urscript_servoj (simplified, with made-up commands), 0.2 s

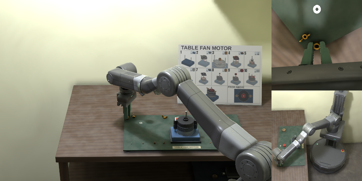R joints 28 75 24 0 81 -23, 696 -408 886, 0 0 -100, 9 100 0, 14. Torso joints 472. Camera 20 1298 1965, 31 -83 -46, -94 -35 0
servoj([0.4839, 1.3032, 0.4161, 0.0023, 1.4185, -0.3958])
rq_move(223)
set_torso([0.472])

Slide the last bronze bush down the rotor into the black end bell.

servoj([0.4894, 1.2421, 0.4912, 0.0022, 1.4035, -0.4013])
rq_move(255)
